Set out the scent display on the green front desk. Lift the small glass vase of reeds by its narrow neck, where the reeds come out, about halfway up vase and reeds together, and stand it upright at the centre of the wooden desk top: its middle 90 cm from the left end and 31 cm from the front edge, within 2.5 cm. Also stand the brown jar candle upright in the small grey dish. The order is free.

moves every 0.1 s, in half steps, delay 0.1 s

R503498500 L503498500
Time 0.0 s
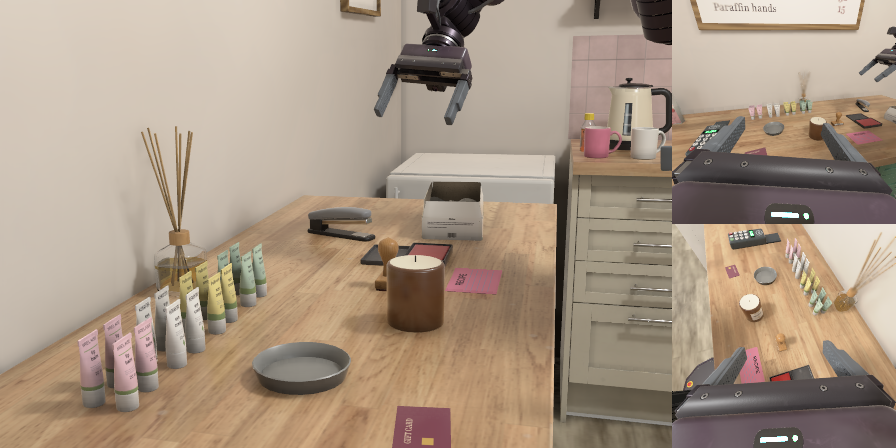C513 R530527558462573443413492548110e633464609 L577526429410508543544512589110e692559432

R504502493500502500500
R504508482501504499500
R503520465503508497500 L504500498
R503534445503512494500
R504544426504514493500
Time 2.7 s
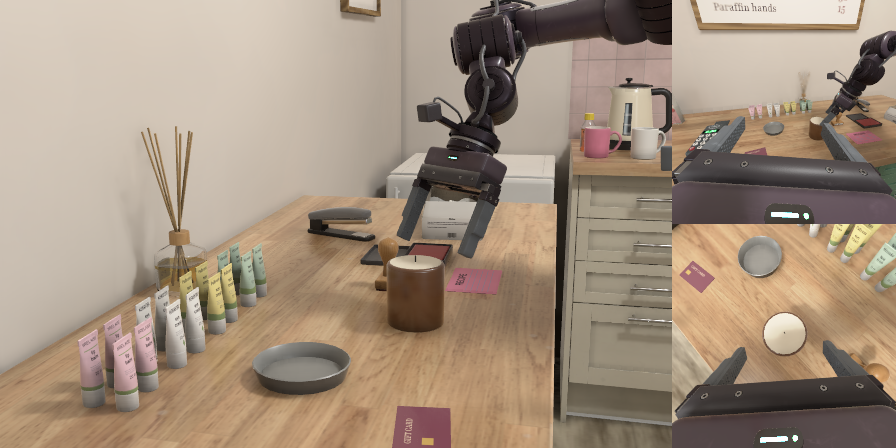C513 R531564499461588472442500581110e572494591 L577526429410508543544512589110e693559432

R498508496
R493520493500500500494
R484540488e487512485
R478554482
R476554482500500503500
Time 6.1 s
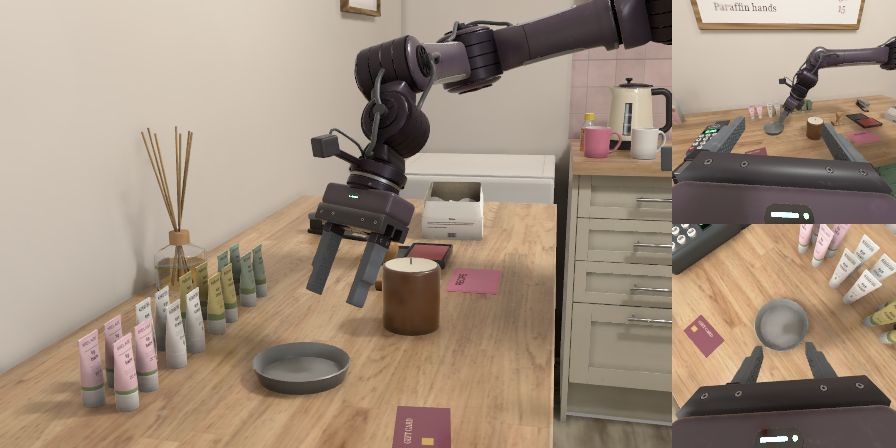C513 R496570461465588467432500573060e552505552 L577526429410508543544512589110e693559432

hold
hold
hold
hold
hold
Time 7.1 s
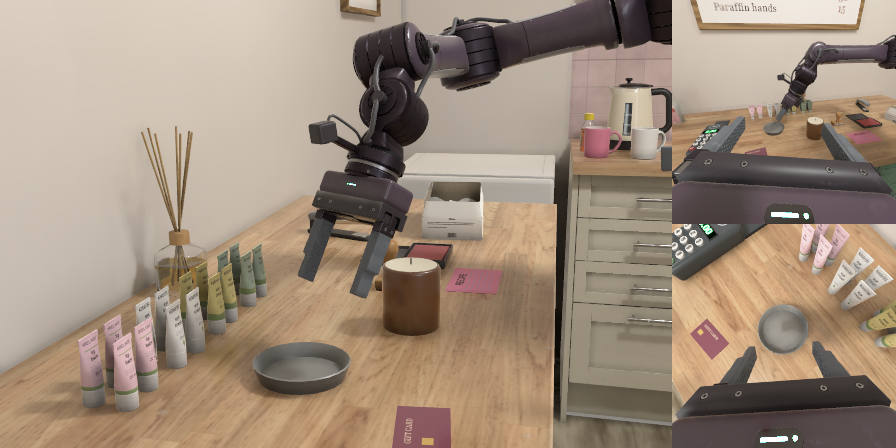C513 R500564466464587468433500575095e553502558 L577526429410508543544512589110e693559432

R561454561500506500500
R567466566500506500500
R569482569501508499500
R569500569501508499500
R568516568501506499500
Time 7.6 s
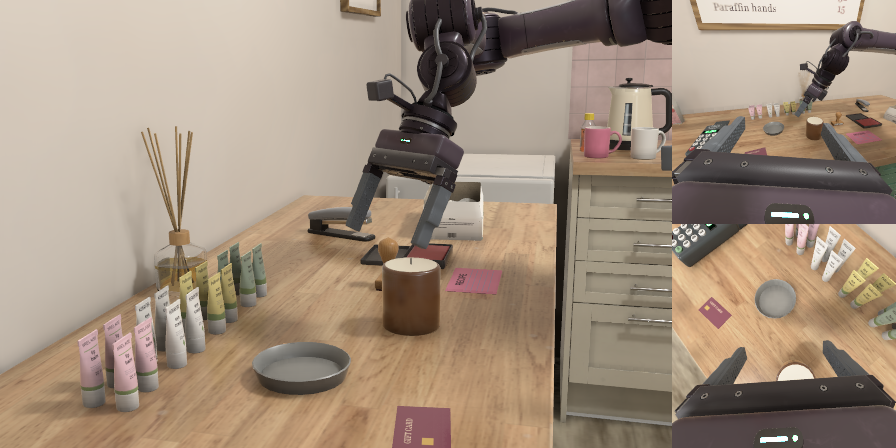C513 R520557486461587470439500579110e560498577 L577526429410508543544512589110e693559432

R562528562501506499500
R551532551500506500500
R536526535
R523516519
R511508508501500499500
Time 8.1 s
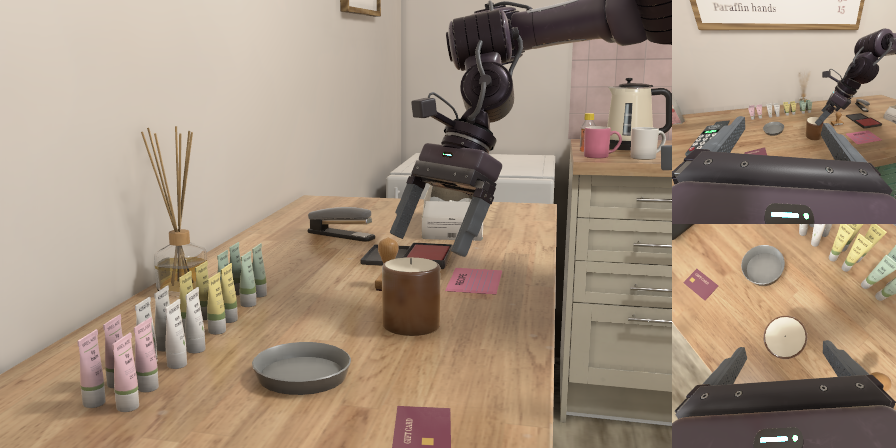C513 R530563496460587472442500581110e569495589 L577526429410508543544512589110e693559432

hold
hold
hold
R500508497
R493522493500500500494
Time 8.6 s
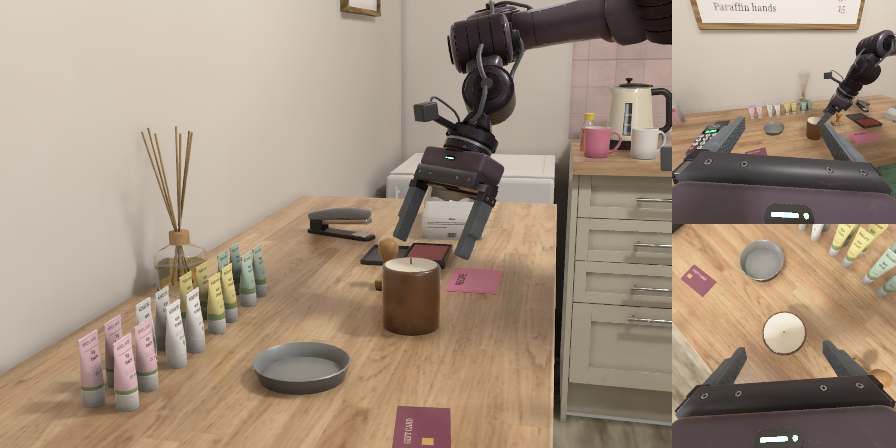C513 R530565496461588472442500581110e569496589 L577526429410508543544512589110e693559432

R484542488
R476556482497502500500
R474558481
R478550485
R486536489
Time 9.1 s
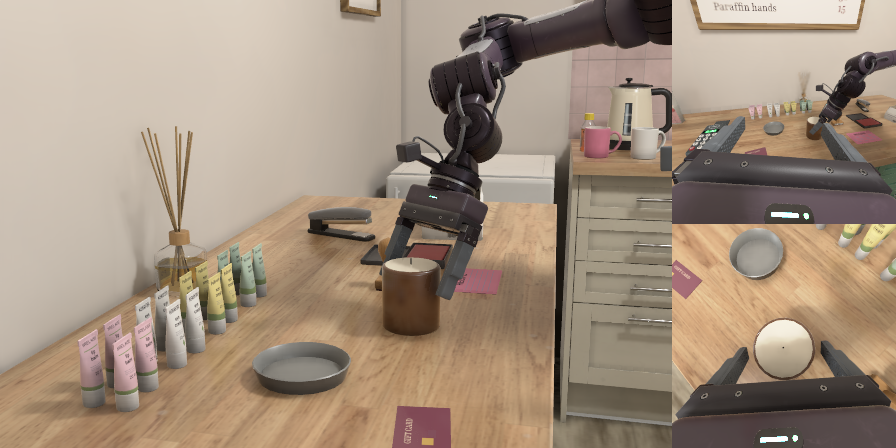C513 R523579492461588472442501582104e566502584 L577526429410509543544512589110e693559432

R491522492
R497510494
hold
hold
R503498500501500501460
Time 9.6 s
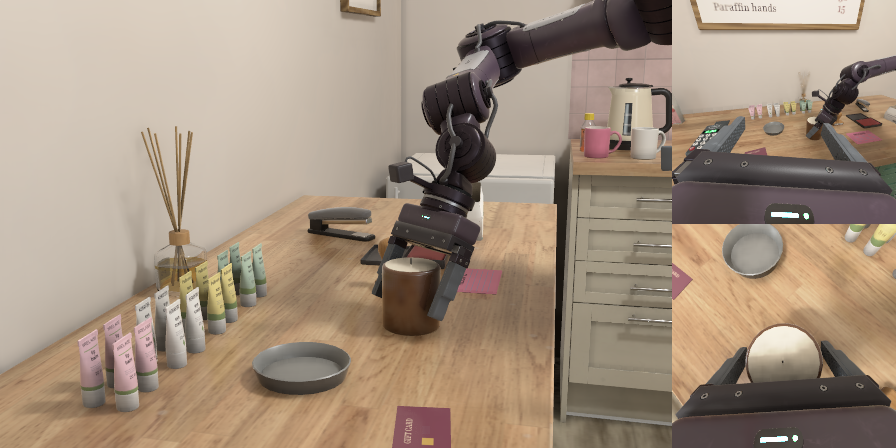C513 R522582491461587472442501582104e566504583 L577526429410508543544512589110e693559432

R503498500501500501460
R503498500500500500460
hold
R501498501500500500460
R503498500500500500473
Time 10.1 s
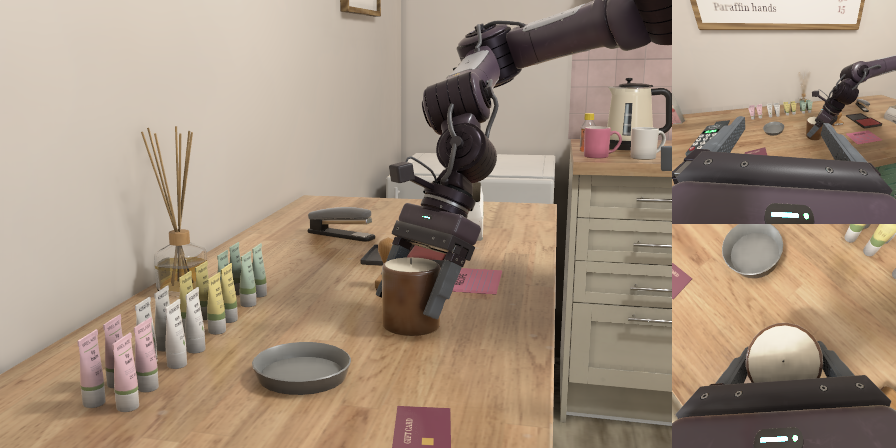C513 R522582491461588472442500582075e566504583 L577526429410508543544512589110e693559432

hold
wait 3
R503488500
R501476499500498500500
R496454493499496501500e493482496
R491440486499494501500
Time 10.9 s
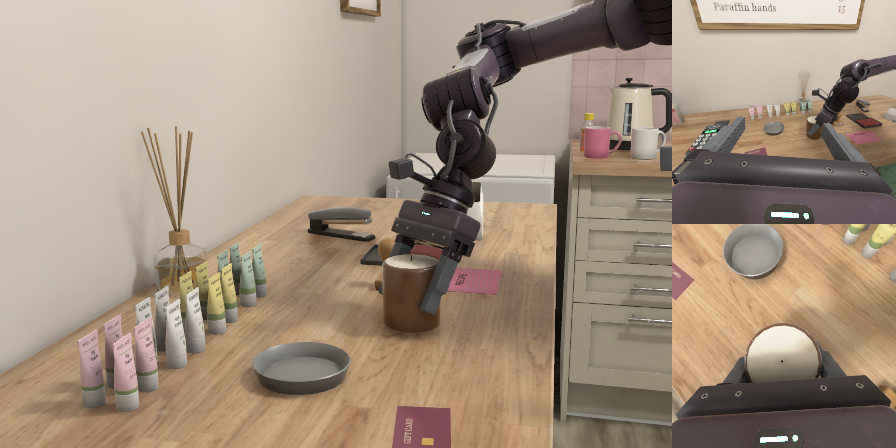C513 R522579491461588471441500581075e565502583 L577526429410508543544512589110e693559432

R478450471500494500500
R464468451500494500500
R449482435501494501500
R440490426501492501500
R437494424500492500500
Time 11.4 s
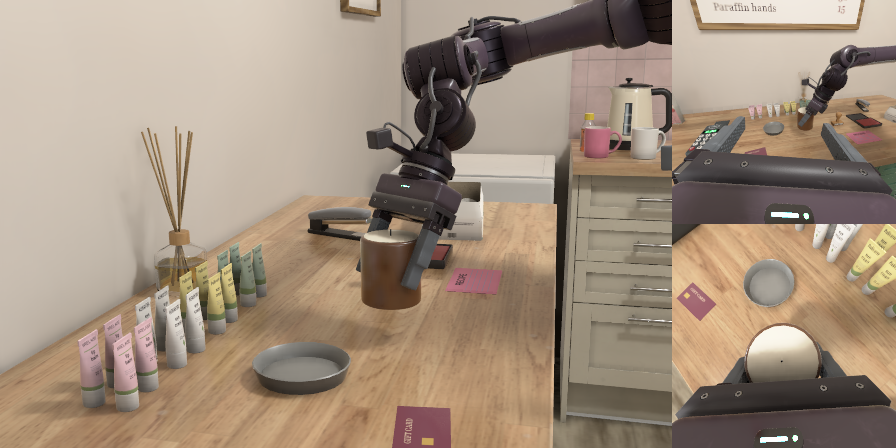C513 R511571478463588469436500577075e557504569 L577526429410509543544512589110e693559432

R439496425499494501500
R438494426500494503500
R440496429500492503500
R449502437499494501500
R459510450499496501500
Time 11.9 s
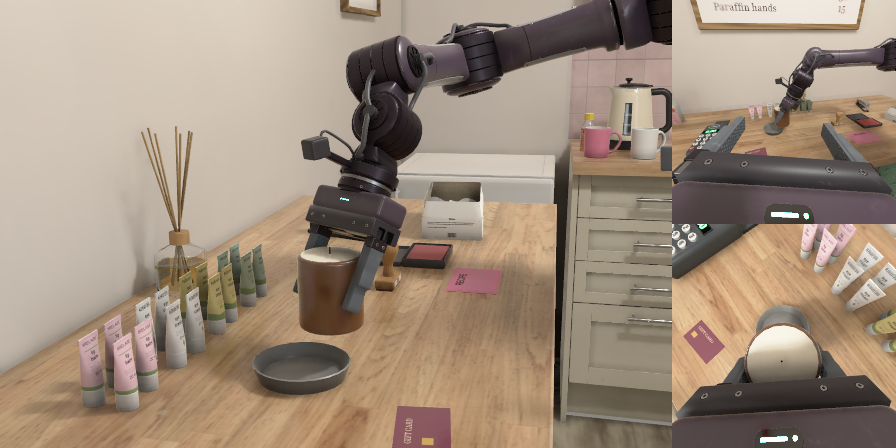C513 R493571458465588467431500572075e551505546 L577526429410508543544512589110e693559432

R475512471
R493512490
R501508501
hold
hold
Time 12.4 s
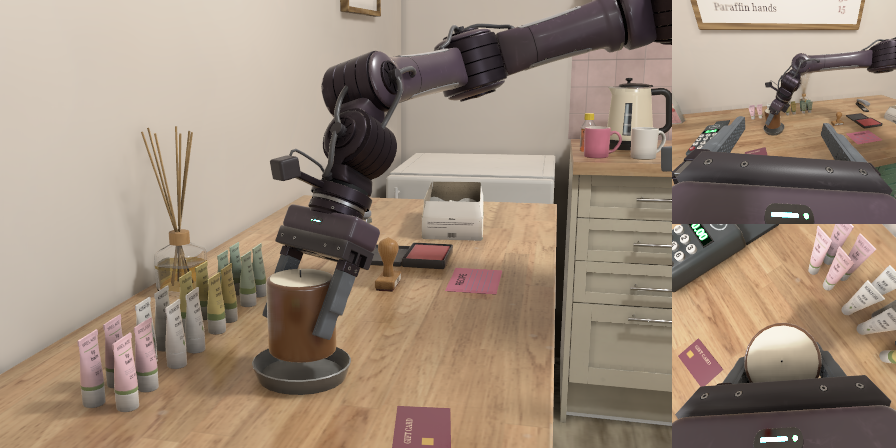C513 R488575452465587466430500572075e551506540 L577526429410508543544512589110e693558432

hold
R503506500
R503514500
R501520501
R501522501
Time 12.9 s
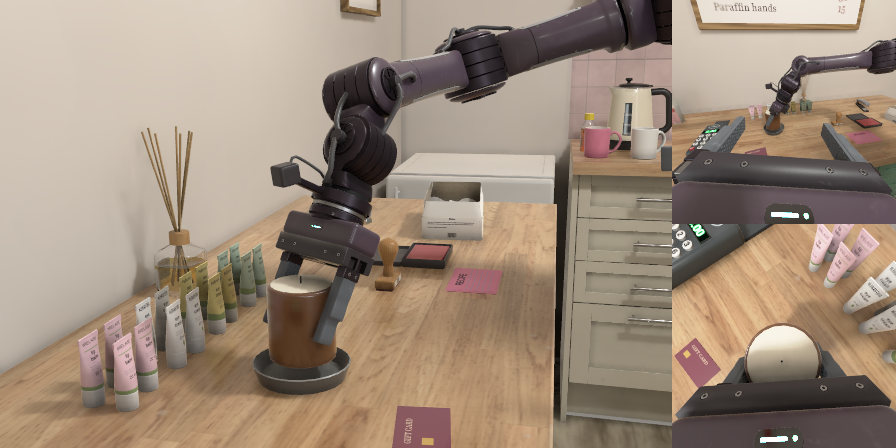C513 R488578452465587466430500572075e551507540 L577526429410508543544512589110e693559432

R503520503
R501514501500502500525
hold
hold
hold
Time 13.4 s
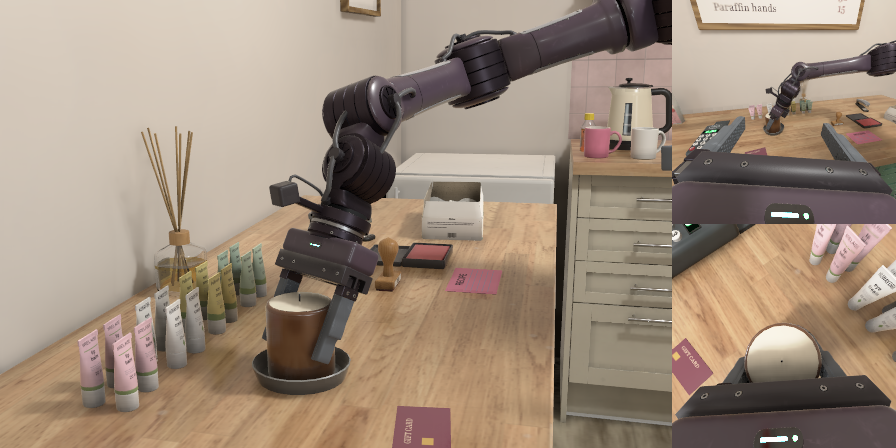C513 R488581452465587466431500572075e551509539 L577526429410508543544512589110e693558432

hold
hold
R504498501
hold
hold
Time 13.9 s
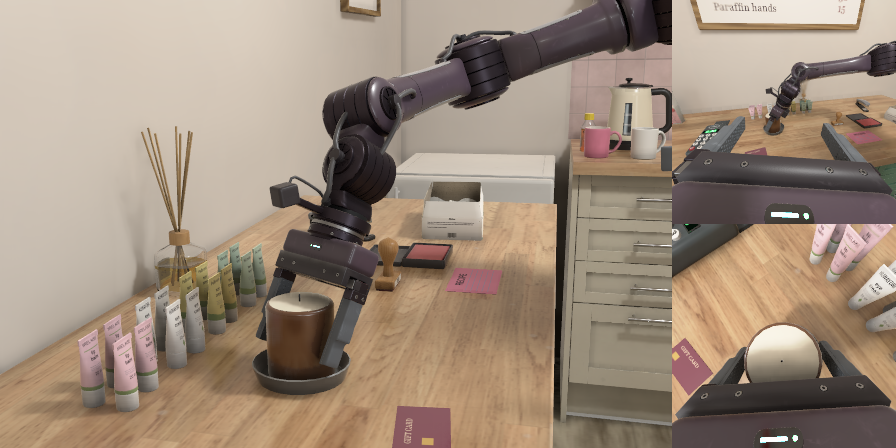C513 R488582452465587466431500572100e551509539 L577526429410508543544512589110e693559432

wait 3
R501498501
hold
hold
R507486507
R513470512
R522446521500498500500
R528428532
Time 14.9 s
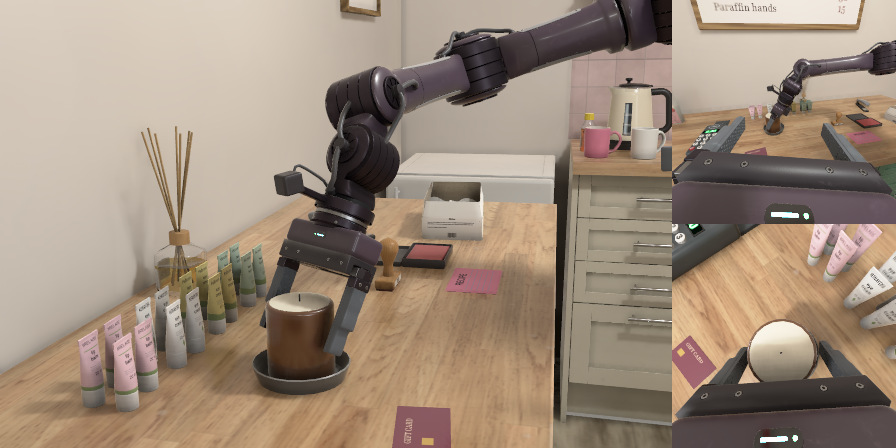C513 R490575455465587466430500572100e551507544 L577526429410508543544512589110e693559432

R518420551499502504500
R503424566496504507470
R482436580493506510500
R464452590492508511500
R455460593490508513500
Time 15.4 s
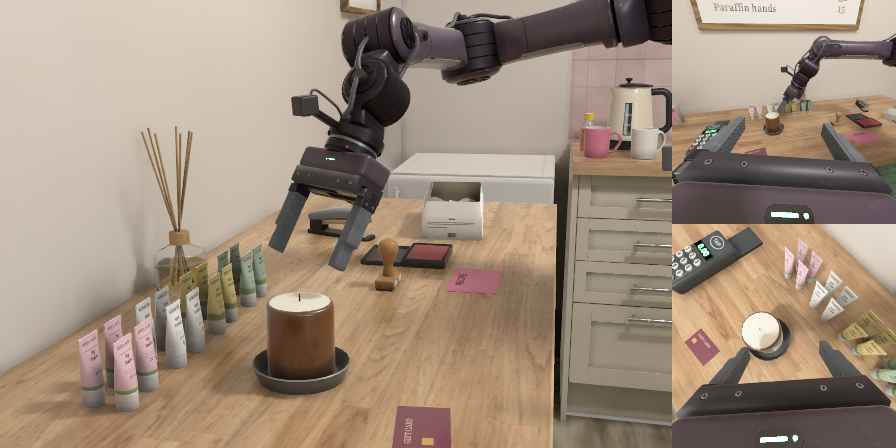C513 R488557474457583464434498575088e554501564 L577526429410508543544512589110e693559432

R454462592489508514500
R458468593489510514500
R461472596489510514500
R464480598490508516500
R467486601490508516500
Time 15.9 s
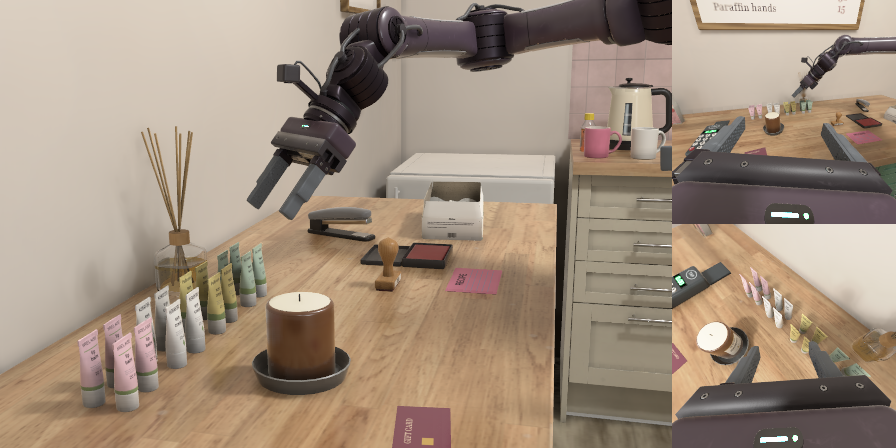C513 R475549504442571460441497581070e566496585 L577526429410508543544512589110e693559432

R473494601490510516500
R475502601489510514500
R478510601489508514500
R477516602490508516500
R468524594490510516500
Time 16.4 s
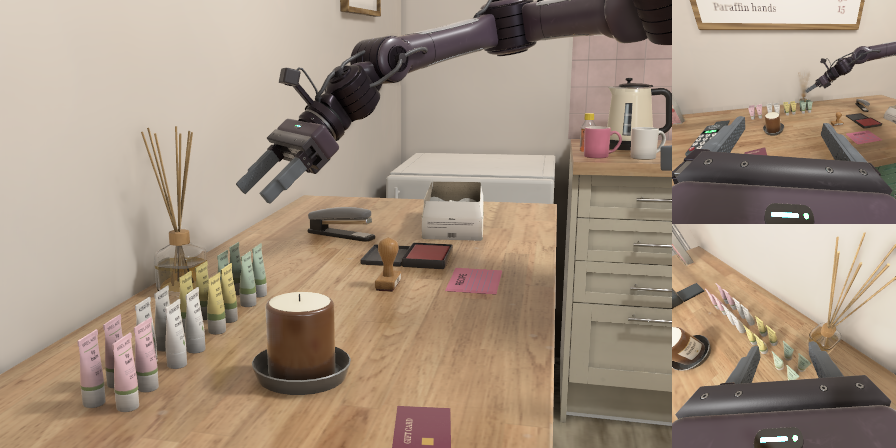C513 R468551530430559460448498586070e578490597 L577526429410508543544512589110e693559432

R457532583489512517500
R447542552488512519500
R444542521488510519500
R455532501492508511500
R474518492496506507500e477524475
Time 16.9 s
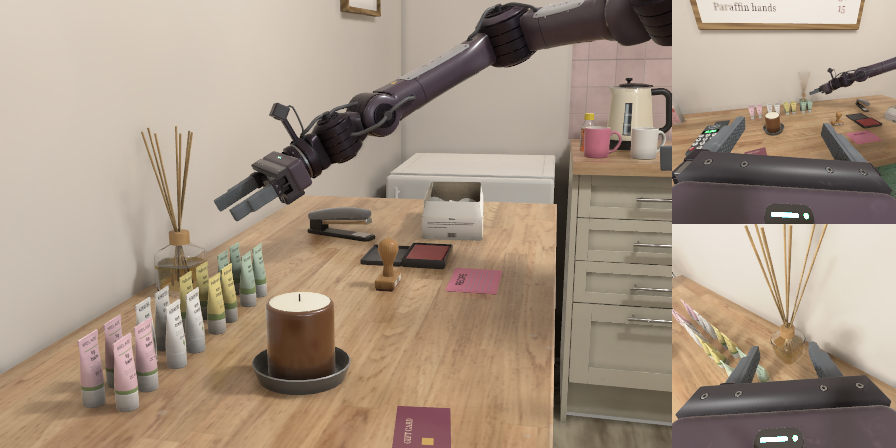C513 R454562542419544461457500590070e575497594 L577526429410509543544512589110e693559432

R491506492
hold
hold
hold
R501498499
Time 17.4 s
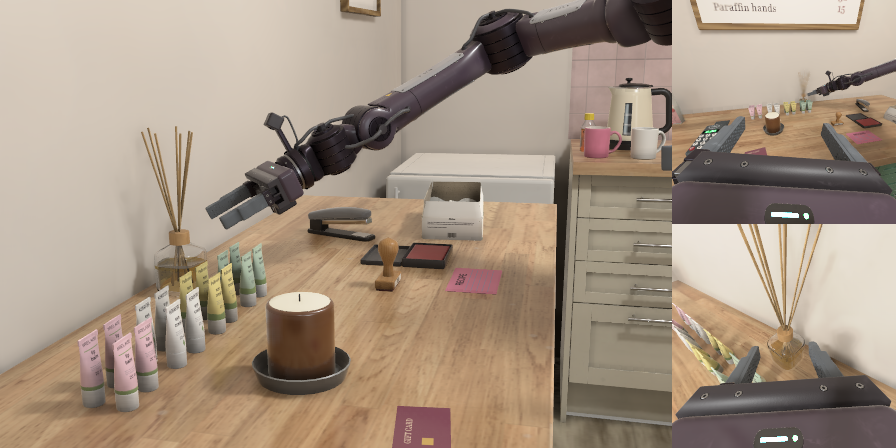C513 R453563542418542462458500591070e573498592 L577526429410508543544512589110e693558432

hold
R503496497
R501496496
R503496497
hold
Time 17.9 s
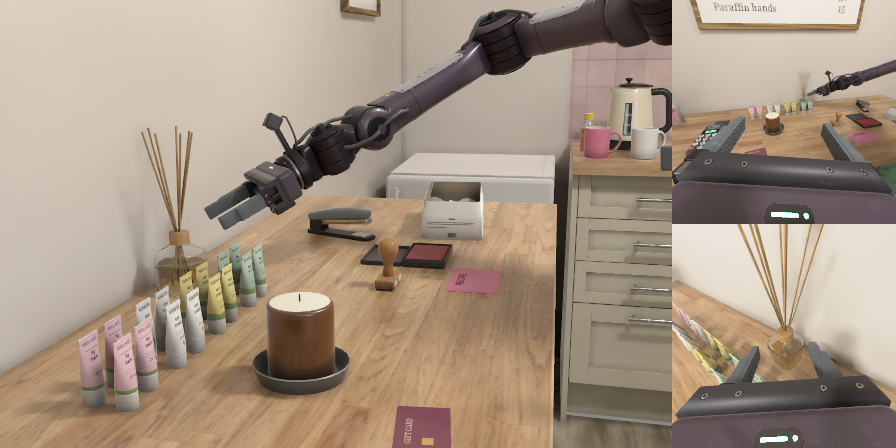C513 R452563541418542462458500591070e573498592 L577526429410508543544512589110e693558432

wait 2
R493498496
R481500491500500500492
R466506484
R453512480
R451514478499500501500
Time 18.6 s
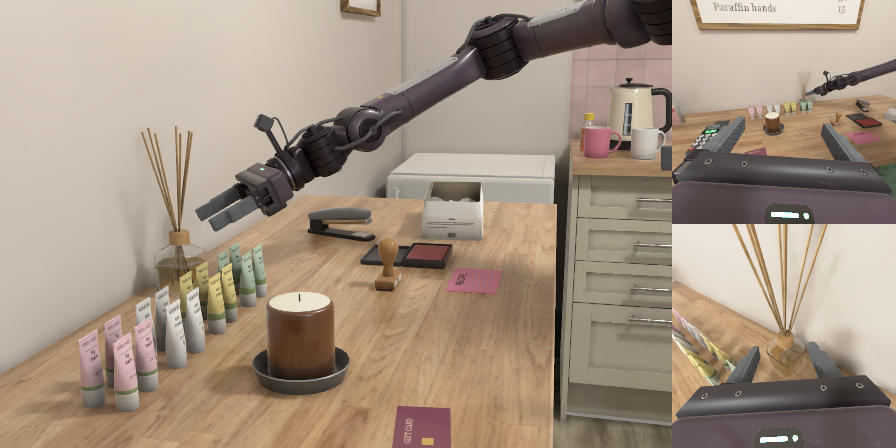C513 R446564539418543462458500591067e568503585 L577526429410508543544512589110e693558432

R459516480
R473512485500500500500
R486506489
R494500494
R501498499
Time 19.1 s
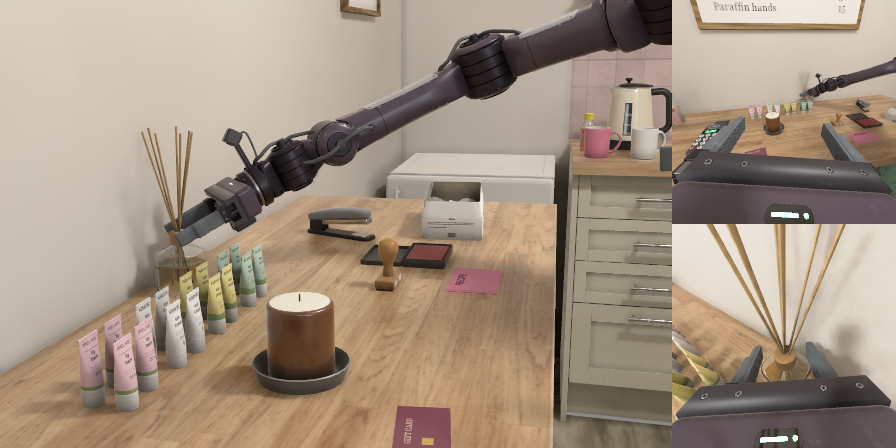C513 R436568534418542461458500591062e562508576 L577526429410509543544512589110e693558432

hold
R504498498500500500460
R503498500500500500460
R503496500500500500460
R504496498
R504496498500500500462
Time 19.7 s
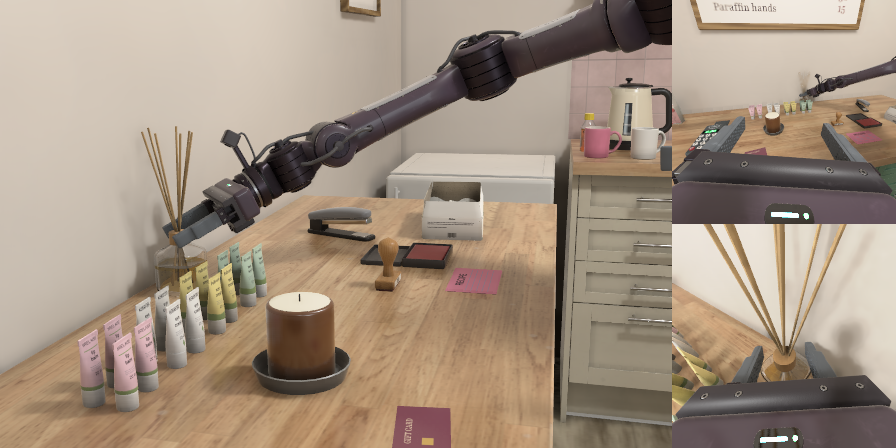C513 R436568534418542462458500591045e562508576 L577526429410508543544512589110e693558432

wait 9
R504498501
hold
hold
hold
R503486500
R503472500500502500500
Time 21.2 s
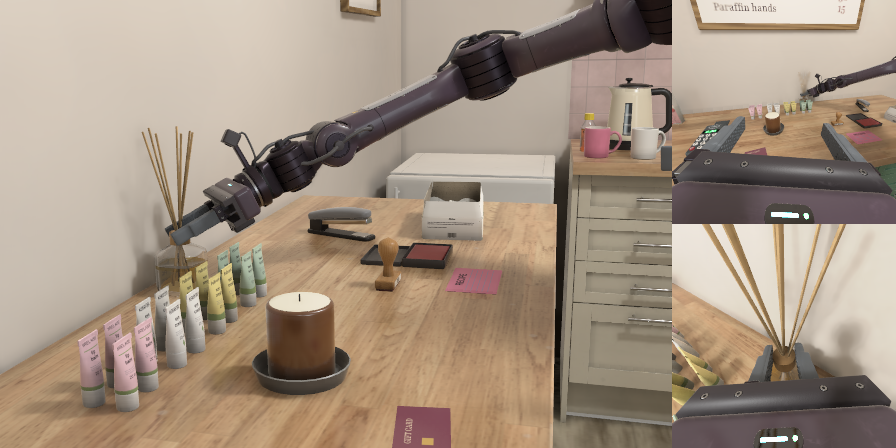C513 R437568535418542462458500591030e563508576 L577526429410508543544512589110e693558432

R504446498
R508426497500502503500
R515408490500504503500
R526404478500504500500
R543416464500504500500
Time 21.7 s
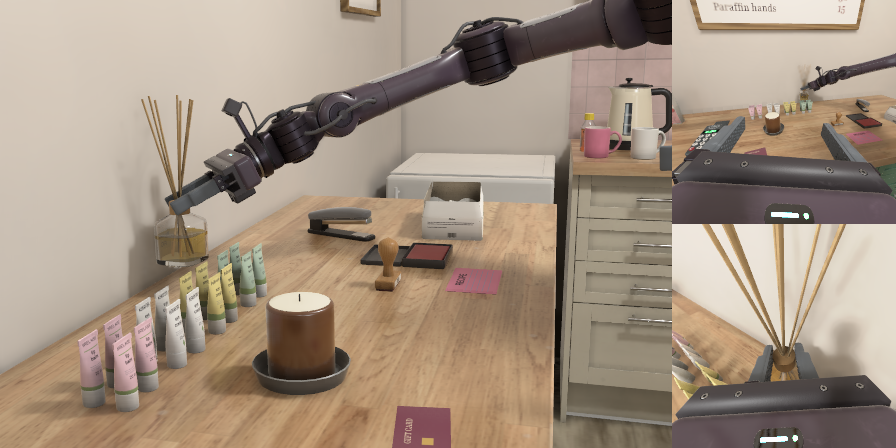C513 R438551533417542464460500592030e566499585 L577526429410508543544512589110e693558432

R560436449500504500500
R572462439500504500500
R578482433
R580494430499502501500
R579496432499504501500
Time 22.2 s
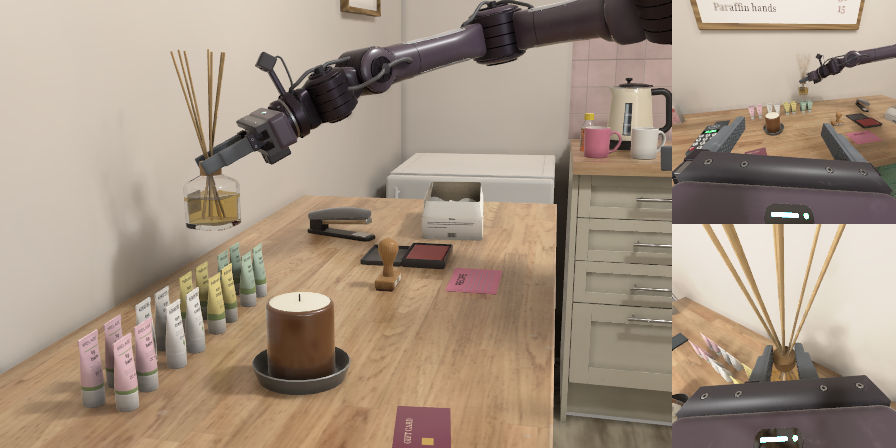C513 R456539518416543467464500593030e571494591 L577526429410508543544512589110e693558432

R581498433
R581500433500502500500
R578512433500504500500
R575526436500504500500e483516478
R564548445
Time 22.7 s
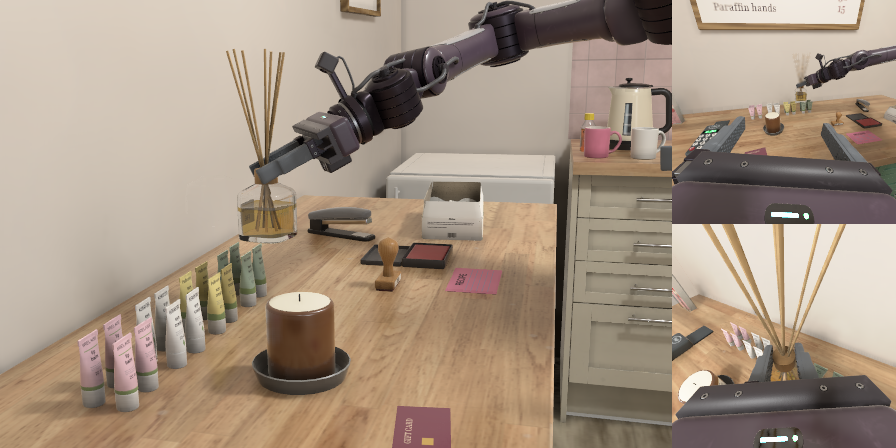C513 R480543498414543471467500595030e570496590 L577526429410508543544512589110e693558432

R551566458499502501500
R533576474
R517568488
R510548496
R507528498
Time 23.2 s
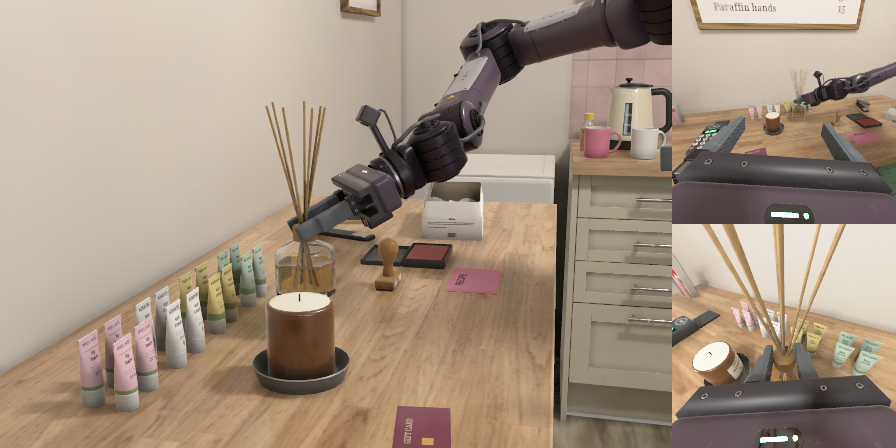C513 R487560491414542471468500595030e567504584 L577526429410509543544512589110e693559432

R503510500
hold
hold
R504504498
R504512498500498500500
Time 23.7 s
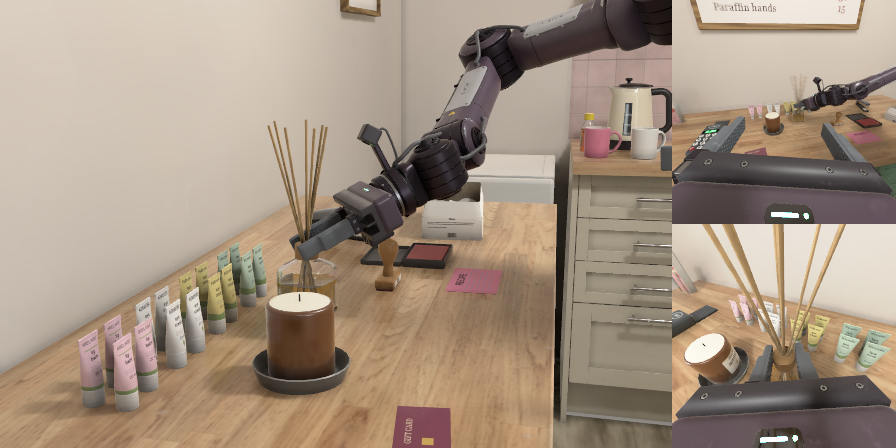C513 R487564491414542471468500595030e567505584 L577526429410508543544512589110e693558432

R504518498
R503518500
R503514500
R504510498500500500530
hold
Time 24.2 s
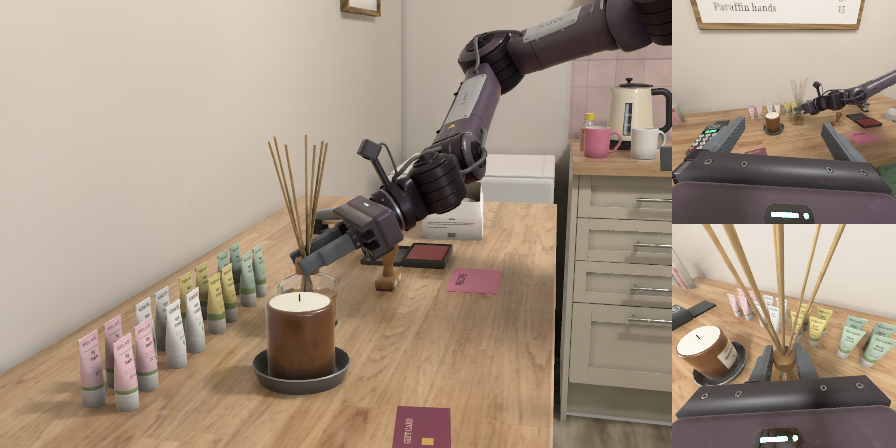C513 R487568491414542471468500595030e567507582 L577526429410509543544512589110e693559432

hold
hold
hold
hold
hold
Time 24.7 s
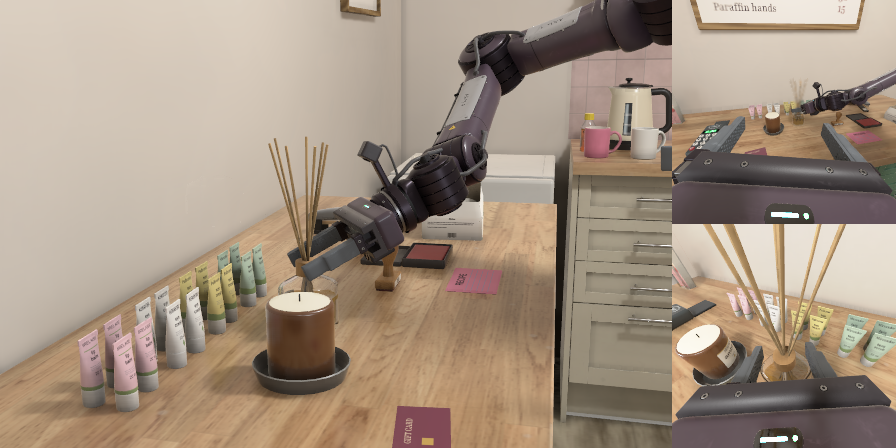C513 R487568491414542471468500595060e567507582 L577526429410508543544512589110e693559432

hold
R513494504
R527486509
R547476517
R564466523
R576456525
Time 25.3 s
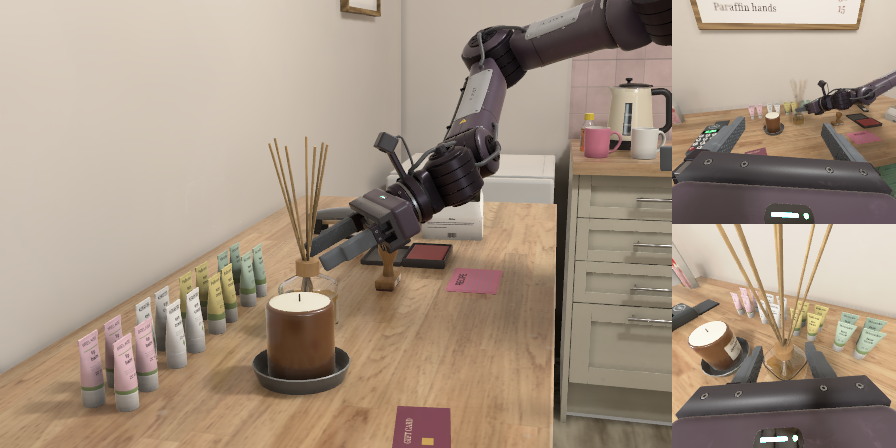C513 R496564494414542470467500595060e571503588 L577526429410508543544512589110e693558432

R578448528
R571442524
R556442517
R534454511
R518470504
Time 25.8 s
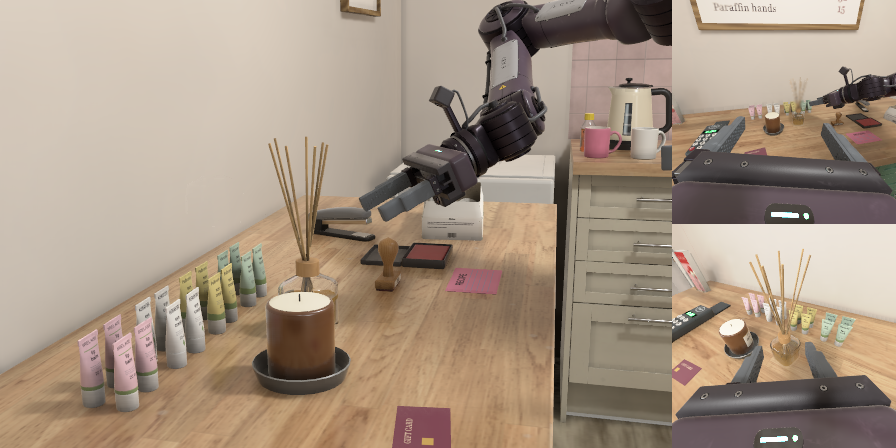C513 R513549500414542471468500595060e578493597 L577526429410508543544512589110e693559432

R508484500
R504494501
hold
hold
hold
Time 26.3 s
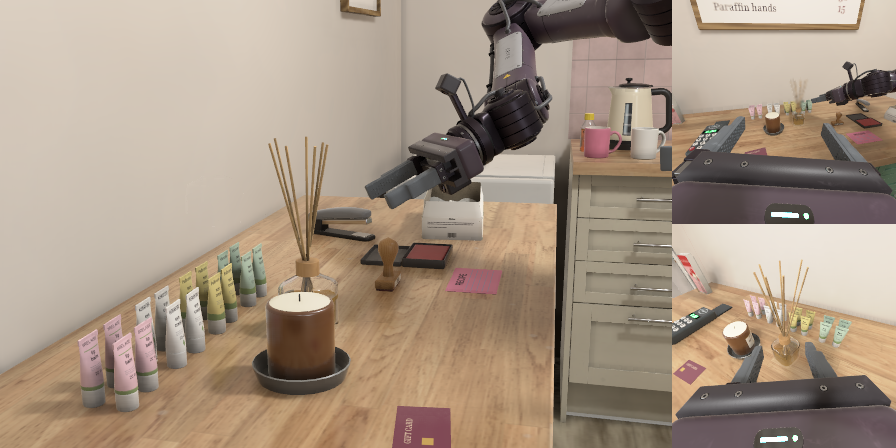C513 R514548501414542471468500595060e579492598 L577526429410508543544512589110e693559432

hold
hold
hold
hold
hold
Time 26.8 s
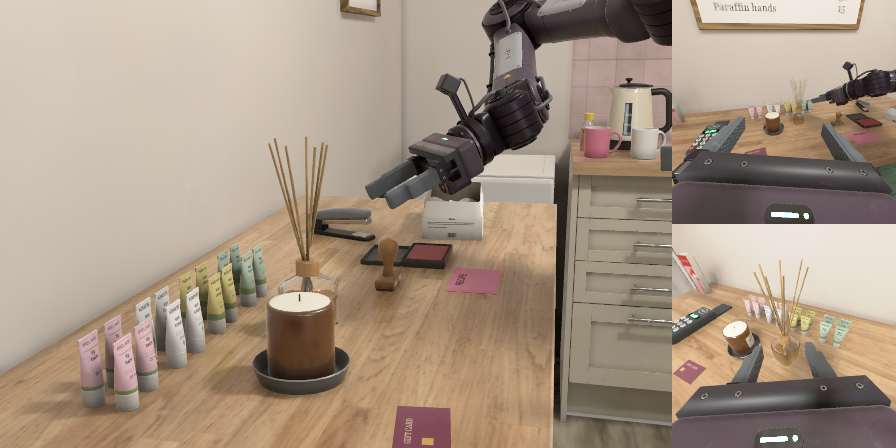C513 R514548501414542471468500595060e579492598 L577526429410508543544512589110e693559432

done
